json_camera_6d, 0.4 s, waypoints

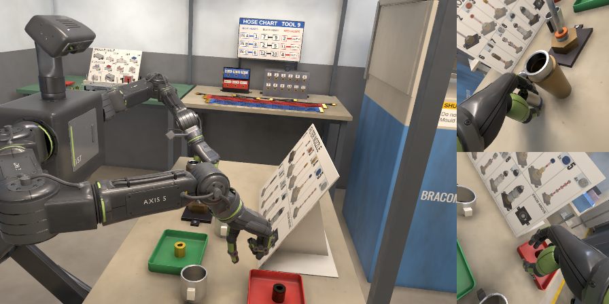R 40 225 801, -5 94 35, 90 -10 42, 39, tips 15 20 125, 24 74 125, 7 73 125, -10 40 66, -22 39 60. L -84 102 1287, -6 94 35, -81 -25 53, 22, tips 15 -27 124, 24 -65 125, 6 -63 125, -10 -43 56, -22 -42 51. Base. Camera 572, 6 -94 -35
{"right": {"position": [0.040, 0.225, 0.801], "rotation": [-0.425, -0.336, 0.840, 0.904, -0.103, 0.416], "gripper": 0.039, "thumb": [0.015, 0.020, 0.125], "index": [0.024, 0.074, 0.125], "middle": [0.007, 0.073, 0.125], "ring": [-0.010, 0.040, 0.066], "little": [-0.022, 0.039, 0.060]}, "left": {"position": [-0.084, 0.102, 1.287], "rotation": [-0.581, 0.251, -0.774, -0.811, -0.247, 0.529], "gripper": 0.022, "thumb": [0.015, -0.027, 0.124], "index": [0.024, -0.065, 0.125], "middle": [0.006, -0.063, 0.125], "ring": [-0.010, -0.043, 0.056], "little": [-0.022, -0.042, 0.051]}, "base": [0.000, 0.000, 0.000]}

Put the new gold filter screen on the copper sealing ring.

{"right": {"position": [-0.049, 0.211, 0.856], "rotation": [-0.426, -0.342, 0.837, 0.903, -0.100, 0.418], "gripper": 0.039, "thumb": [0.015, 0.020, 0.125], "index": [0.024, 0.075, 0.125], "middle": [0.006, 0.073, 0.125], "ring": [-0.010, 0.040, 0.065], "little": [-0.021, 0.039, 0.060]}, "left": {"position": [-0.083, 0.101, 1.287], "rotation": [-0.581, 0.250, -0.774, -0.812, -0.246, 0.530], "gripper": 0.007, "thumb": [0.016, -0.044, 0.120], "index": [0.022, -0.053, 0.122], "middle": [0.006, -0.057, 0.123], "ring": [-0.010, -0.043, 0.056], "little": [-0.021, -0.042, 0.051]}, "base": [0.000, 0.000, 0.000]}
